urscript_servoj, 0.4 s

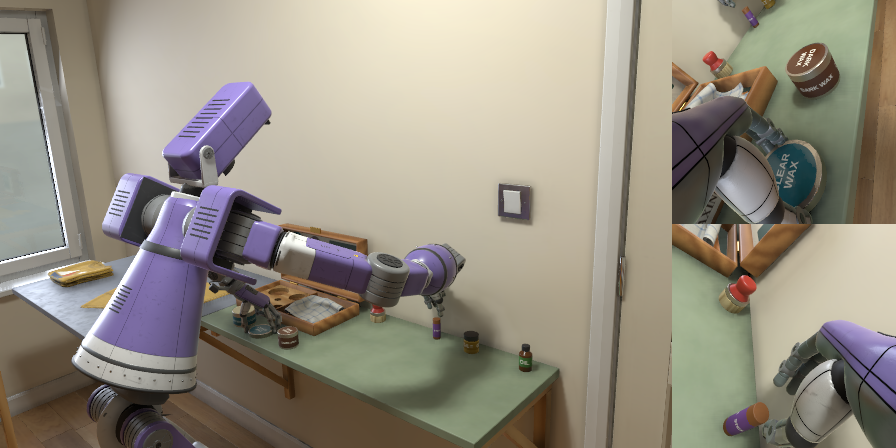R joints 83 48 -62 64 104 -49 -67, 632 -279 93, 24 0 -97, 48 87 12, 34, tips 15 22 124, 23 71 126, 6 71 125, -10 40 66. L joints 83 71 -104 128 30 -30 33, 341 164 15, 0 0 -100, -64 77 0, 70, tips 16 -10 125, 23 -96 127, 6 -94 125, -10 -40 60. Torso joints 440. Base. Camera -601 -1154 730, 68 69 -24, 70 -71 -6
servoj([1.4518, 0.8398, -1.0878, 1.1101, 1.8076, -0.8586, -1.1736]) # right
rq_move(164) # right
set_thumb([0.015, 0.022, 0.124]) # right
set_index([0.023, 0.071, 0.126]) # right
set_middle([0.006, 0.071, 0.125]) # right
set_ring([-0.010, 0.040, 0.066]) # right
servoj([1.4554, 1.2365, -1.8159, 2.2361, 0.5269, -0.5260, 0.5740]) # left
rq_move(68) # left
set_thumb([0.016, -0.010, 0.125]) # left
set_index([0.023, -0.096, 0.127]) # left
set_middle([0.006, -0.094, 0.125]) # left
set_ring([-0.010, -0.040, 0.060]) # left
set_torso([0.440])
set_base([0.000, 0.000, 0.0000])

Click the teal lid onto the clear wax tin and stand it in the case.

servoj([1.4517, 0.8410, -1.0878, 1.1119, 1.8076, -0.8583, -1.1728]) # right
set_ring([-0.009, 0.040, 0.066]) # right
servoj([1.5041, 1.2673, -1.8118, 2.2891, 0.5964, -0.5631, 0.5379]) # left
rq_move(107) # left
set_thumb([0.017, -0.034, 0.121]) # left
set_index([0.023, -0.089, 0.128]) # left
set_middle([0.006, -0.077, 0.124]) # left
set_ring([-0.010, -0.041, 0.057]) # left
set_base([0.000, 0.000, -0.0001])
